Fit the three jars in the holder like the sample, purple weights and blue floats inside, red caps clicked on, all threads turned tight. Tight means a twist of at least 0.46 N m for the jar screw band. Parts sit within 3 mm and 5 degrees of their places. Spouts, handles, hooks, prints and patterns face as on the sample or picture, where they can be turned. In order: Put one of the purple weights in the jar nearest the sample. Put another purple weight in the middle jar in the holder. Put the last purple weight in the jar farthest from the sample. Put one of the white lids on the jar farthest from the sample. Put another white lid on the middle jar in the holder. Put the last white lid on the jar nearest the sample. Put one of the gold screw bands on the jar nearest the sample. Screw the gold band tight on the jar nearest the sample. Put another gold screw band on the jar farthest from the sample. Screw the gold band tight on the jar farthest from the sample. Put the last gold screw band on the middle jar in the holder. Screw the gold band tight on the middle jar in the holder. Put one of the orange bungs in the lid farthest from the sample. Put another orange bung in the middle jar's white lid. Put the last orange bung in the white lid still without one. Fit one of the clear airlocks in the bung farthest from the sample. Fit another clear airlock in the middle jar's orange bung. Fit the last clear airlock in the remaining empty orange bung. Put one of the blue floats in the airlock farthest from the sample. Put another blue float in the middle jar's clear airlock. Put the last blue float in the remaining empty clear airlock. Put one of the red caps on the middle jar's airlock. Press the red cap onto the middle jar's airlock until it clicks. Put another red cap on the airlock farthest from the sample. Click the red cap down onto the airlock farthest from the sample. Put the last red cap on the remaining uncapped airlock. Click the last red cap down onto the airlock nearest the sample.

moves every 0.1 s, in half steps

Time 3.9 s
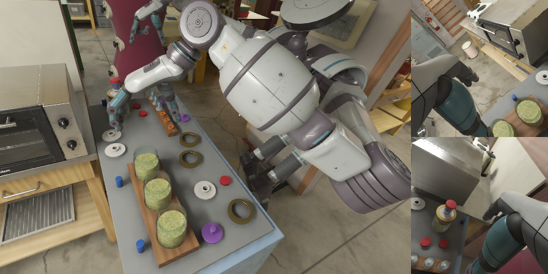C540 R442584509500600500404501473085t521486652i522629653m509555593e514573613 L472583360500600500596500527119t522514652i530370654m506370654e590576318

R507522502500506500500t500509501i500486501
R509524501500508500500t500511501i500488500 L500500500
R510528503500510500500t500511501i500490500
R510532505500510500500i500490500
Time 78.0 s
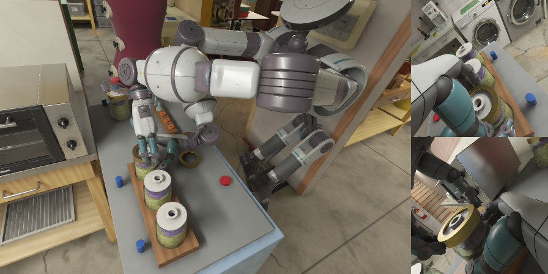C540 R464648382449535422416499554079t521508653i534608655m509607654e488573499 L463630379501600500455500589078t521491653i534393655m509393654e547547353

hold
Lt504466496i498516499m500516497
L499502498501500502500t504465495m500517497
L499502498501522502500i498517499
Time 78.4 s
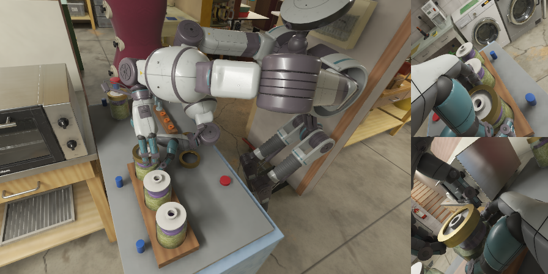C540 R464648382449535421416499554079t521508653i534608655m509607654e488573499 L463630379500600501457499590078t521491653i534393654m509393654e547547353

L499502498500562500500t504464496e534484472
L501502497500588500500
L501502497501598502500e569486444
L501504497501600502500
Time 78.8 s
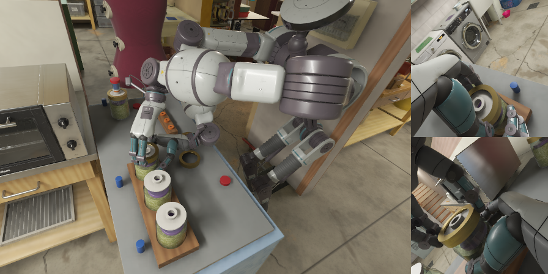C540 R464648382449535422416499555079t522508653i534608655m509608654e488573499 L463630379500600500519500598078t522492653i534393654m509393654e557544345

L501504497501600502500e582504435
L500504500501600502500e587536424
L502504499501600502500
L501504497503598501500
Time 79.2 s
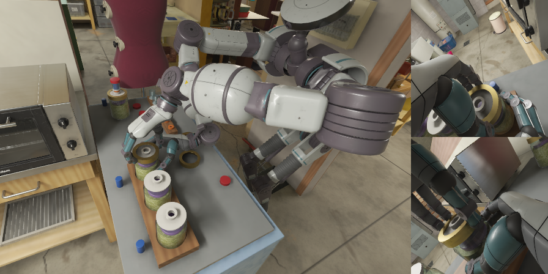C540 R464648382449535422416499555079t521508653i534608655m509608654e488573499 L463630379500600499580500560078t523492653i534393654m509393654e574550331

L499504498503592501500
L500504500503586501500e559528465
L500504500503578501500t500464495m500516498
L500504500503570501500
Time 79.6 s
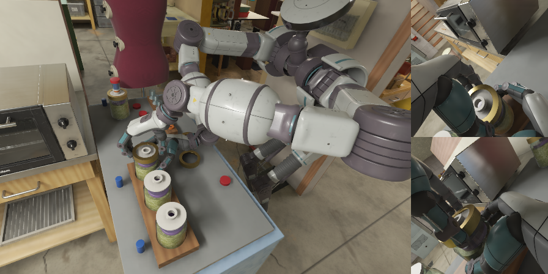C540 R464648382449535422416499555079t521508653i534608655m509608654e488573499 L463630379500600499600500509078t523491653i534393654m509393654e587556323

L500504500503566501500
L499504498502564499500e511524489
L500504500502564499500
L498504501502564499500e490548495
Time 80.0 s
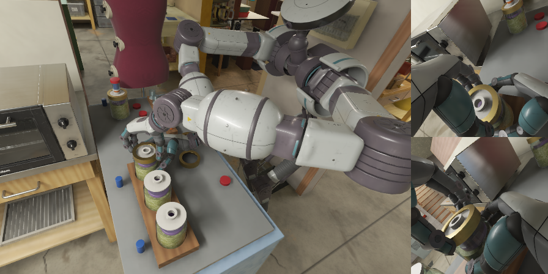C540 R464648382449535422416499555079t521508653i534608655m509608654e488573498 L463630379499600500590501457078t522491653i534393654m509393654e589561321

L500504500502566499500
L500504500502568499500
L498504501500570500500
L498504501500578500500
